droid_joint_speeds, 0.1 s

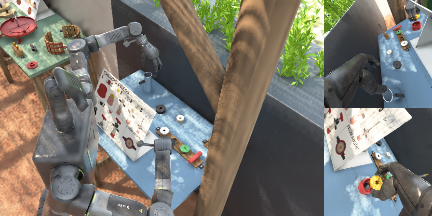R joints 70 12 -87 101 65 -56 10, 349 139 103, 0 -1 -100, 18 98 -1, 41, tips 15 18 124, 24 74 125, 6 74 125, -10 42 56, -22 42 51. L joints 96 105 -86 84 118 -77 -55, 292 607 245, -1 -1 -100, -85 53 0, 67, tips 15 -6 124, 24 -88 125, 6 -88 125, -10 -40 66, -22 -39 60. Torso joints 380. Base. Camera 298 -715 1352, 3 68 -74, 100 -3 2

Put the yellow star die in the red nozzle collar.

[0.00, 0.00, 0.00, 0.00, 0.00, 0.00, 0.00, 0.72, 0.000, 0.000, 0.000, 0.000, 0.000, 0.000, 0.000, 0.000, 0.000, 0.000, 0.000, 0.000, 0.000, 0.000, 0.000, -0.09, -0.27, -0.44, -0.91, 0.41, -0.07, -1.11, 0.29, 0.000, 0.000, 0.000, 0.000, 0.000, 0.000, 0.000, 0.000, 0.000, 0.000, 0.000, 0.000, 0.000, 0.000, 0.000, 0.000, 0.000, 0.000, 0.00]
